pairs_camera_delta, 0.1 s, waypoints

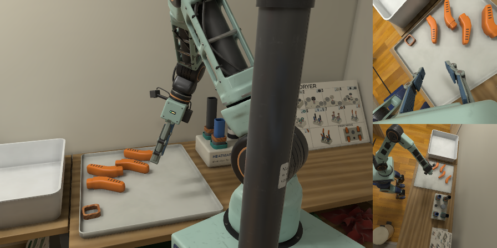R -86 90 1017, -36 89 29, 14 -25 96, 66. Base. Camera 608, 1 -94 -35

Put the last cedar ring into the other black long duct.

position x=-86 y=+34 z=-35 rotation rx=+1.7 ry=-14.1 rz=-0.3 | base forward=+0 left=+0 turn_left=+0.0
